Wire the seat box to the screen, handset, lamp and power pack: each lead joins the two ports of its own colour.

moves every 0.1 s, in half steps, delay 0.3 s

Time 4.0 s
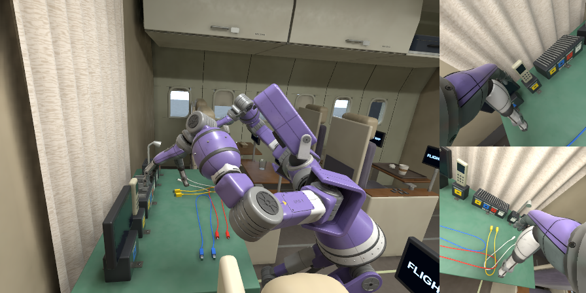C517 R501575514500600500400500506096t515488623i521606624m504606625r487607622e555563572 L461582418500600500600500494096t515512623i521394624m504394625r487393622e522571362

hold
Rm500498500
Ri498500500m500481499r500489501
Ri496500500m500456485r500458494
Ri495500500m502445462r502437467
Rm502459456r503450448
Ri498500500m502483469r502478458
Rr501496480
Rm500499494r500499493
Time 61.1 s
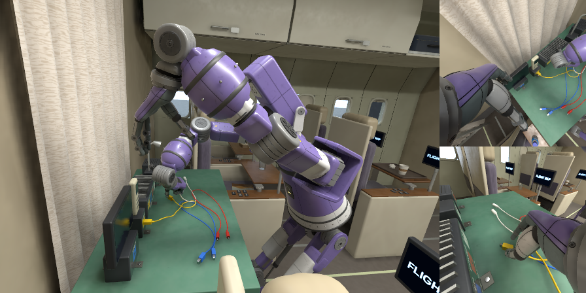C517 R449634492468588534568497573014t515526625i515567626m506544574r490540566e479560510 L469539385535593513593466489096t515512623i521394624m504394625r487393622e530532379

Rt500506500i501494500
Rt500506500i501494500
Rt501504499i501496499
Rt501511496i502489496m500500498r500500498
Rt502518492i503482492m500500497r500500497
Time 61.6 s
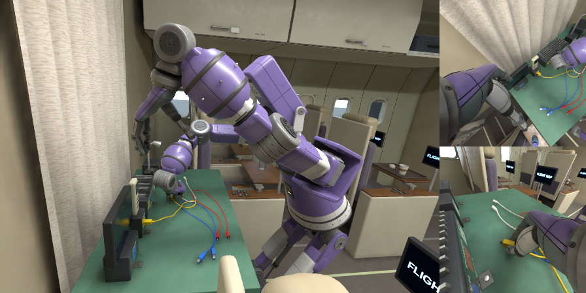C517 R449638492467588534568497573002t515534625i516559626m506544574r490540566e479562510 L469539385535593513593466489096t515512623i521394624m504394625r487393622e530532379

Rt502521491i503480491m500500497
Rt502521492i503480492m500500497r500500497
Rm500500497r500500497
Rm500500497
Rm500500497r500500497
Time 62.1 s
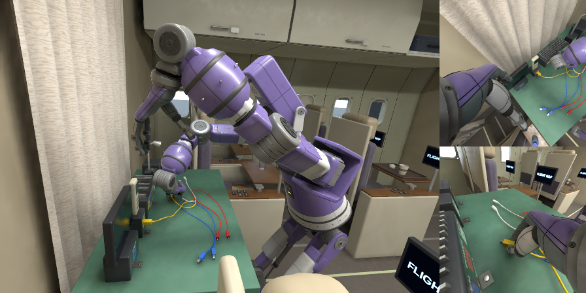C517 R449638492467588534568497573000t515535624i516557625m506544572r490540563e479562510 L468539385535593513593466489096t515512623i521394624m504394625r487393622e530532379

hold
R500498500m500500497r500501497
R500488500
R500476497499498501500m500500497
R500464489492492506500m500500497r500501499
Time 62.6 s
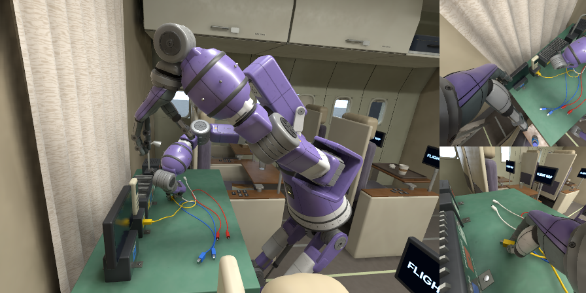C517 R449638492467588534568497573000t515535624i516557626m506544567r490540559e479562510 L469539385535593513593466489096t515512623i521394624m504394625r487393622e530532379

R501458479482486513500
R500464476468476522500
R502480477457468531500t503521493m500501499r500501499
R501488479449462532500
R502492480446462529500
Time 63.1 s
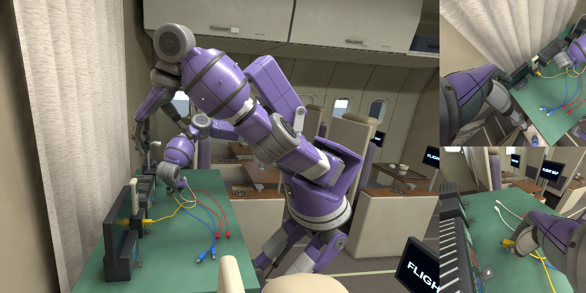C517 R449631489459588524562508578000t514535624i516557626m506544563r490542556e479556513 L468539385535593513593466489096t515512623i521394624m504394625r487393622e530532379

R499494480443460523500
R499498480440460521500e537508616
R498500482440462515500
R496502480440460512500
R494504480441460508500
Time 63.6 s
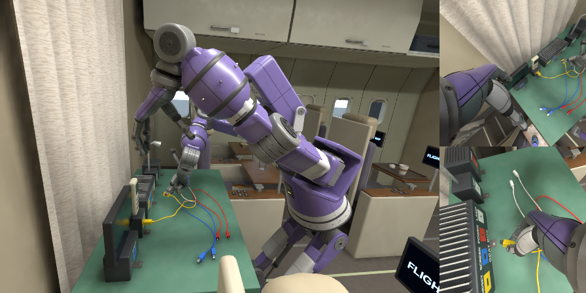C517 R448627481439573468527557577001t515536625i516558626m506545562r490543556e483550537 L469539385535593513593466489096t515512623i521394624m504394625r487393622e530532379

R492506479438460505500
R489506479441464500500
R489508479445464495500
R485508481453470495500
R481510482462476494500
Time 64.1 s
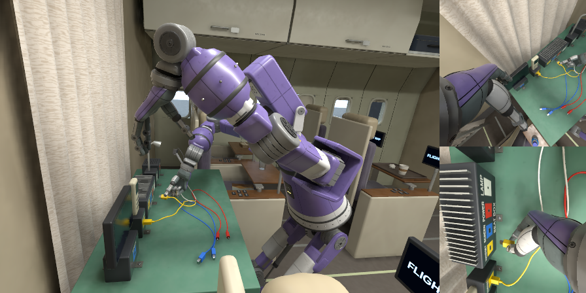C517 R447626473454536419500592540001t515536625i516558626m506545562r490543556e495559563 L469539385535593513593466489096t515512623i521394624m504394625r487393622e530532379

R481512482469482496500
R478518485476486497500e501568496
R475522488484490496500
R479522494
R484516496t504520492
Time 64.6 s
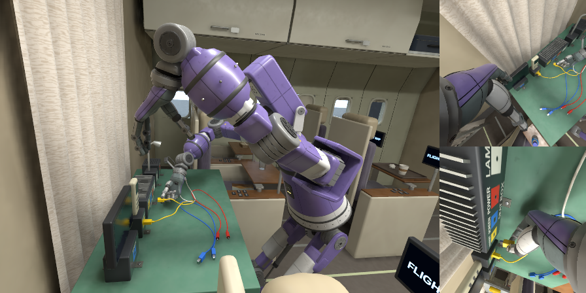C517 R444628467477503403500600503001t515536625i516558626m506545562r490543556e498571566 L469539385535593513593466489096t515512623i521394624m504394625r487393622e530532379

R493508499
hold
hold
hold
hold
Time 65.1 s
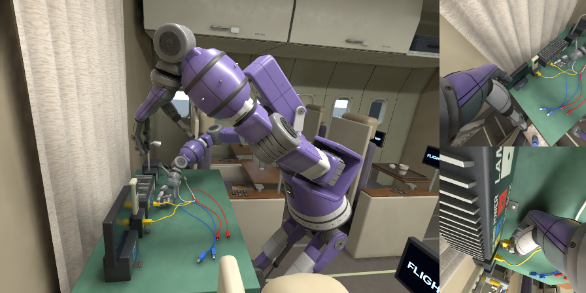C517 R440631466479500402501600500001t515536624i516558626m506545562r490543556e497577564 L469539385535593513593466489096t515512623i521394624m504394625r487393622e530532379

R499498499504498498500
R497498500510498495500
R496498499511498494500
R496500499508498494500
R496500499507498495500
R496500499
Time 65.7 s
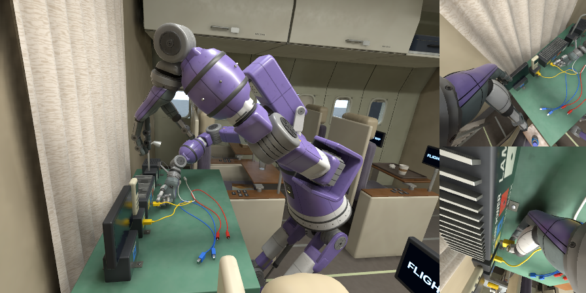C517 R440631466480505402503600504001t515536624i516558626m506545562r490543556e496575563 L469539385535593513593466489096t515512623i521394624m504394625r487393622e530532379

R493498499
R494500500
R496500502501500501500
R497498503504500501500
R500500503499500499500
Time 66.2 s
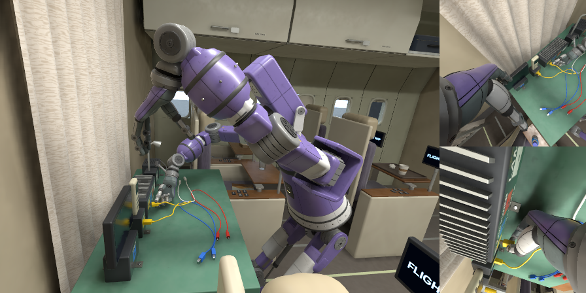C517 R439631466481509402505600508001t515536624i516558626m506545562r490543556e495574561 L469539385535593513593466489096t515512623i521394624m504394625r487393622e530532379

R500502503491502498500
R501502501493508499500
R501500496501514501500
R502498491509520502500
R501498490507520501500
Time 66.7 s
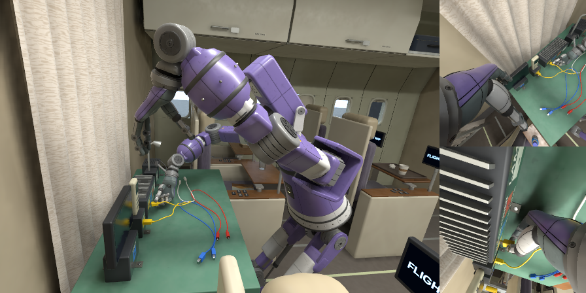C517 R438631467480507402506600506001t515536624i516558626m506545562r490543556e495574562 L469539385535593513593466489096t515512623i521394624m504394625r487393622e530532379

R498498493499516499500
R496500496490510499500
R496498496497506500500
R493496496507502501500e490472488
R490494496506500500500
